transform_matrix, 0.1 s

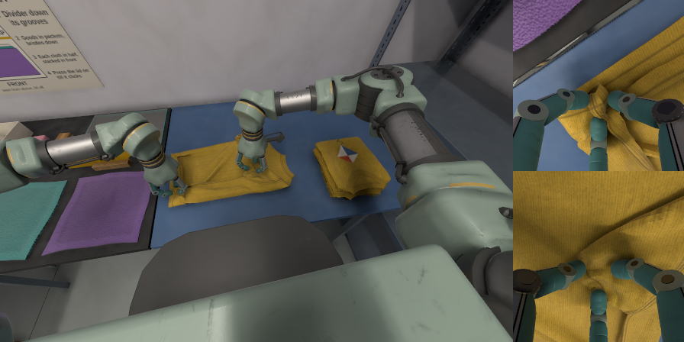R 488 -83 23, 0 0 -100, -89 45 0, 30, tips 0 -23 147, 20 11 146, -20 12 146. L 448 183 22, 0 0 -100, 100 -7 0, 22, tips 0 20 146, 17 -10 146, -16 -9 146. Base. Head -12 54. Camera 98 -14 551, 57 -12 -82, -20 -98 0
right matrix: -0.453 -0.892 -0.003 0.488 -0.892 0.453 -0.001 -0.083 0.002 0.003 -1.000 0.023; gripper: 0.030; thumb: 0.000 -0.023 0.147; index: 0.020 0.011 0.146; middle: -0.020 0.012 0.146
left matrix: 0.074 0.997 0.002 0.448 0.997 -0.074 -0.005 0.183 -0.005 0.002 -1.000 0.022; gripper: 0.022; thumb: 0.000 0.020 0.146; index: 0.017 -0.010 0.146; middle: -0.016 -0.009 0.146
base: 0.000 0.000 0.000
head: -0.202 0.950

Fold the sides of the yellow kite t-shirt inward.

right matrix: -0.453 -0.892 -0.003 0.490 -0.892 0.453 0.000 -0.082 0.002 0.002 -1.000 0.023; gripper: 0.037; thumb: 0.000 -0.027 0.147; index: 0.023 0.013 0.147; middle: -0.023 0.013 0.147
left matrix: 0.074 0.997 0.002 0.449 0.997 -0.074 -0.005 0.182 -0.005 0.003 -1.000 0.023; gripper: 0.031; thumb: 0.000 0.024 0.146; index: 0.021 -0.012 0.146; middle: -0.020 -0.011 0.146
head: -0.204 0.950
